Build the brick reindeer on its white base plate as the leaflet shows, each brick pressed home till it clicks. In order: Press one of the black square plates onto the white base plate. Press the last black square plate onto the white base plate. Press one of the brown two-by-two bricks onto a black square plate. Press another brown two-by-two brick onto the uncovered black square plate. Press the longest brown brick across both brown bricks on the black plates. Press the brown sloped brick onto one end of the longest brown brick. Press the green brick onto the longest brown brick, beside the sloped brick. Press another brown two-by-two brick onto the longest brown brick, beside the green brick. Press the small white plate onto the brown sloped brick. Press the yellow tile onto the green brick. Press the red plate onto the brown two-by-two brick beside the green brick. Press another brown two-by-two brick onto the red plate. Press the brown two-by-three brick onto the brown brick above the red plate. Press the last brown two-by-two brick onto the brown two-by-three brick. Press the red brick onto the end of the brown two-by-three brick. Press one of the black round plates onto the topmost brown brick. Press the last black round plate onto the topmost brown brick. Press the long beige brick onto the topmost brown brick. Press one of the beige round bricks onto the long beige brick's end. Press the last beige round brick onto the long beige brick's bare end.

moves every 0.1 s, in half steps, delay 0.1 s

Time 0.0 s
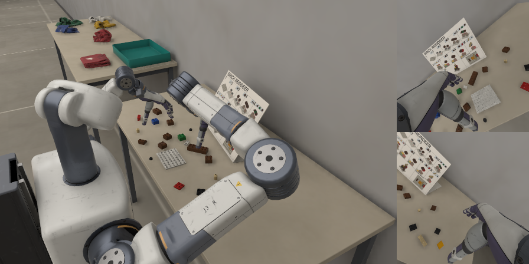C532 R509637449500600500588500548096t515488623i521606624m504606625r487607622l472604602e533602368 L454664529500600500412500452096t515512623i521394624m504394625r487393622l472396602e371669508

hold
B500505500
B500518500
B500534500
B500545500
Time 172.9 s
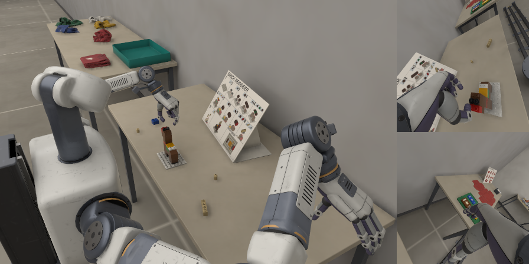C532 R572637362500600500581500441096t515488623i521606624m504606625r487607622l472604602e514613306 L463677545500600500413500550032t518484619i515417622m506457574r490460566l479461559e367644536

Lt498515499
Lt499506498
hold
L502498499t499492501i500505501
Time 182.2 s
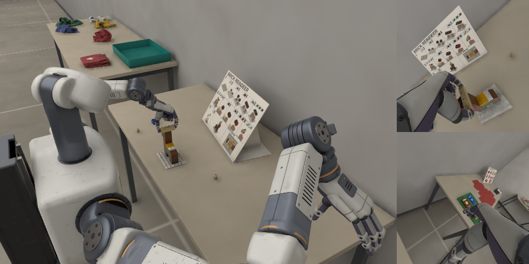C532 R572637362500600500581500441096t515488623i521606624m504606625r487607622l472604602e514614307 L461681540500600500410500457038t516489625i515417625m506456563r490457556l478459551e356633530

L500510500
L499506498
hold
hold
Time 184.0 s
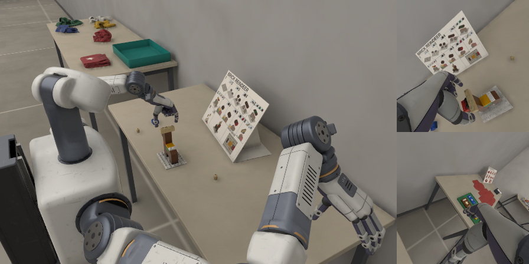C532 R572637362500600500581500441096t515488623i521606624m504606625r487607622l472604602e514614307 L461674540500600500410500457049t514497624i515410625m506456574r490460564l479460558e356633530

hold
hold
Lt500502500i501498500m500500504
Lt500506500i503492500m499497522
Lt500512500i506490501m499476543
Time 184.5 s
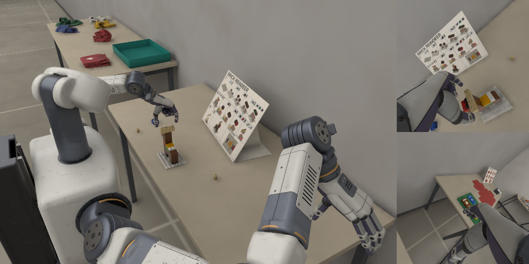C532 R572637362500600500581500441096t515488623i521606624m504606625r487607622l472604602e514614307 L461674540500600500410500457050t515497624i516409625m506456576r490460566l479461559e356633530

Lt501513499i506490500m500452545
Li506492499m501442529
Lt501504499m501462509
Lm501479500
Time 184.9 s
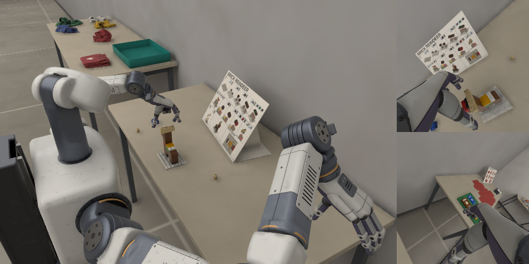C532 R572637362500600500581500441096t515488623i521606624m504606625r487607622l472604602e514614307 L461674540500600500410500457094t515511623i523396625m506406626r490460566l479461559e356633530

hold
L501498497t500495501i500507501m500507500
L511494491t500489501i500514501m500513500
L526492480500502500500t499486501i500513500
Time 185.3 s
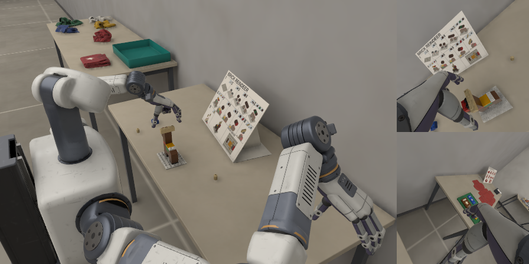C532 R572637362500600500581500441096t515488623i521606624m504606625r487607622l472604602e514614307 L461673539500600500410500457095t516509624i524399625m506399625r490460566l479461559e356633530

L546508465500506500500t499487500i500511500m500512500
L561526451500510500500t500489500i500511500m500512500
L574544441500512500500t500488500i500513500m500512500e588578531
L580552438500514500500t500488500i500511500m500511500e600574523
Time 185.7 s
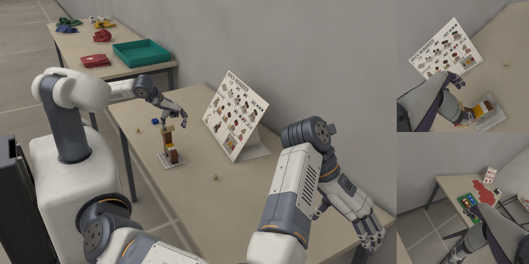C532 R572637362500600500581500441096t515488623i521606624m504606625r487607622l472604602e514614307 L471676531500600500407500462063t515493624i524415626m506416625r490460566l479461559e366644536

L583556435500514500500t500490500i500505500m500505500e599578515
L581556436500514500500t500497500i500504500m500504500e596576505
L580560434500514500500t500498500i500502500m500502500e597568496
L580560434502514499500t500497500i500504500m500503500r500500499
